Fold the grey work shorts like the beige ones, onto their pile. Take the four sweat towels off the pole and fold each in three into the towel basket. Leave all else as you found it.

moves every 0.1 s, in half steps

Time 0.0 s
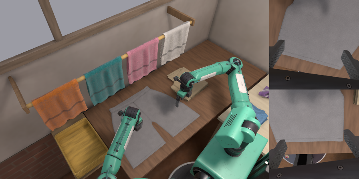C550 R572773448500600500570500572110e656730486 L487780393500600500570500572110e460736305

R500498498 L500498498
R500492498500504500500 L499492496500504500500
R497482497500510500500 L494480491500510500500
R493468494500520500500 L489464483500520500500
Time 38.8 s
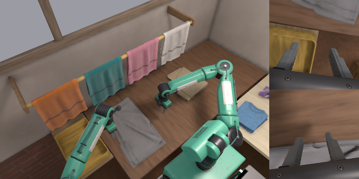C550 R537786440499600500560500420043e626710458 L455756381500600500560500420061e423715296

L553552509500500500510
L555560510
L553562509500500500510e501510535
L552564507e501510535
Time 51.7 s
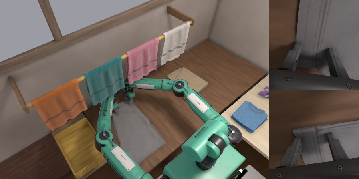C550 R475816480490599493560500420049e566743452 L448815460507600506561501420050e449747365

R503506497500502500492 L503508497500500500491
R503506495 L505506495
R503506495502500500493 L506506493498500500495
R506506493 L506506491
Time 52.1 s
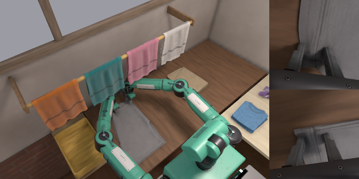C550 R475816479491599493560500420036e567743452 L448815459506600506561501421037e449747364

R506508493500500500494 L506508491498500498493
R506506493 L506506491
R506506493500500500493 L506506491500500500493
R506506493 L506508491
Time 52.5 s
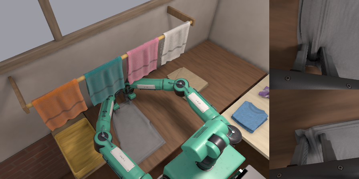C550 R476816478491599493560500420024e568742453 L449815458506600506561501421024e447747363

R508506493500500500494 L506506491498500500494
R508506493 L506506491
R508506493500500500493 L506506491498500498493
R508506493 L506506489
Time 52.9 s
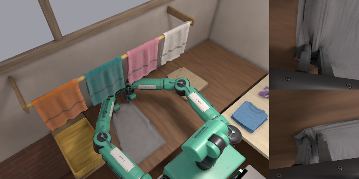C550 R477815477490599493560500420013e569741454 L450815457506600506561501420013e446747362

R508508493500500500494 L506508489498500500495
R508506493 L506506491
R508506493500500500494 L506506491500500500494
R508508493500500500494 L506508491500500498494
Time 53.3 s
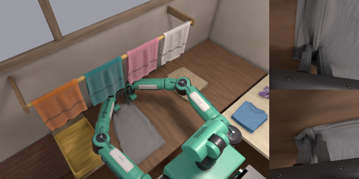C550 R477815476490599493560501420011e571741454 L451815456506600506561501420011e445746361

R508506493500500498494 L504506491498500498495
hold
hold
hold
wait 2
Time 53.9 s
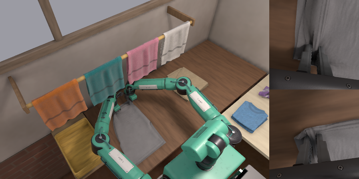C550 R478815476490599493560501420011e571740455 L451815456507600506561501420011e445746360

R505500497500502500500 L501502494500500502500
R507492497502502502500 L501494494501502504500
R507484497503500503500 L504486493503502505500
R507476495507500504500 L504478491505500505500
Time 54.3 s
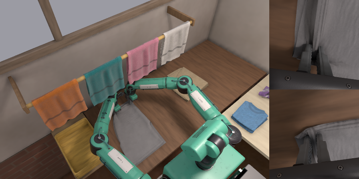C550 R478814475488599495560503420010e573739455 L452813455504600508560504420011e444745359

R506472491510500508500 L504474491511500506500
R508470491512500511500 L506472489514500509500
R508470490514500511500 L508470490514500511500
R508470490514500509500 L509472488514500511500
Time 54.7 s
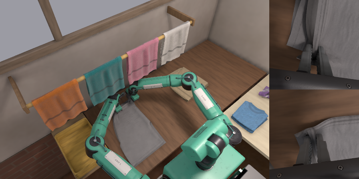C550 R480808473481598505559515421010e580733457 L453808453497598517559516421011e439741354

R511470486514500509500 L509472486514500509500
R512470484514500511500 L512470484514500509500e486474479
R512470482514500511500 L512470482514500511500
R514470483514500511500 L514470483514500511500
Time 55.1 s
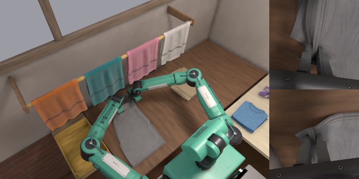C550 R482802470473595515557528423010e586726459 L455802450489595528558529423011e435735348

R514470483514500509500 L514472481514500509500
R514470481514500509500 L515470479512500509500
R515472477514500511500 L515472477514500511500
R519472477514500511500 L517472477514500511500
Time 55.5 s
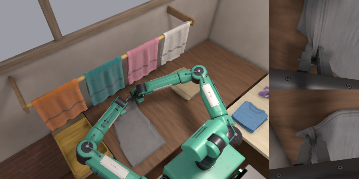C550 R485796466466591524555540427010e592719459 L458796446482591538555541427011e433730342

R520472476514500511500 L520474476514500511500
R520472476514500509500e518470494 L520472474512500511500
R520474474513500507500 L518474471510500508500e496480483
R520474472509500506500 L518476471507500506500e496480483
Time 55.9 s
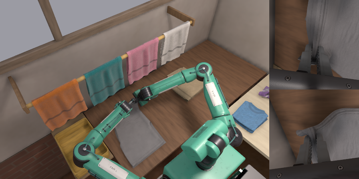C550 R489791461460586533552551431010e597712457 L462790441476586545552551431011e431726337

R520476472 L520478472
R522476472498500498500 L523478470498500500500
R523478470 L523478470497500497500
R523480470497500497500 L523480470497500497500
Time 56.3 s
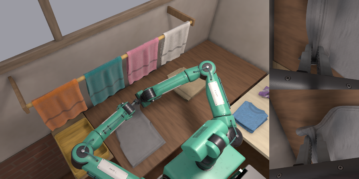C550 R494786455460586533552550431010e601709457 L467786435477586545552550431011e430722334

R515488479 L514486481
L506494493
hold
hold
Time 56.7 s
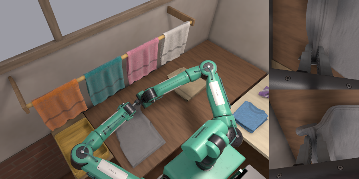C550 R495785454461586532552549431010e602708457 L468785433477587544552549430011e430722333

R502498498
hold
L502496498
hold
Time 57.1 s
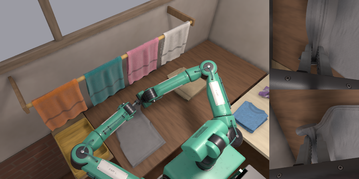C550 R495785453461586532552549431010e602708457 L468785433477587544552549430011e430722333

L502498498
hold
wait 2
R511486486498500500500 L511488486498500498500
R520476472 L520478474
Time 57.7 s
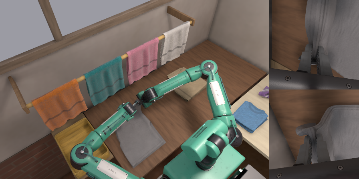C550 R496784452461587531552549430010e603707457 L469784432478587544553548430011e430721333

R526474467498500498500 L524476466498500498500
R526480465497500497500e509482494 L526482465497500497500e501488488
R524488464495500497500 L526488467497500497500e502486492
R526488467497500497500 L526488467497500497500
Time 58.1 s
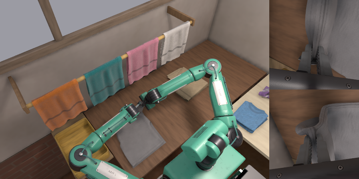C550 R501780445463588529553546429010e606704455 L475780425479588542553546429011e430718330

R526490467497500497500 L526490465495500497500
R526490465497500497500 L526490465
R526492465497500497500 L526492465497500497500
R528494465497500497500 L526494465497500497500
